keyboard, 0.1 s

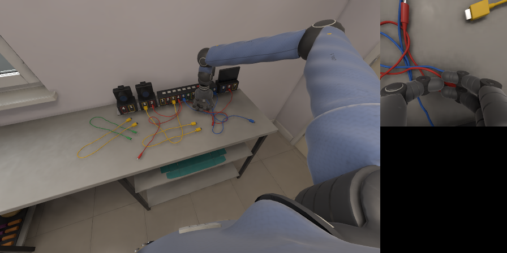R 84 684 746, 2 100 5, -99 1 12, 0, tips 0 -11 158, 15 5 160, -15 6 158. Base. Head -19 49. Camera 703, 0 76 65, 100 0 0

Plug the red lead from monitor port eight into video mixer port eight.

-
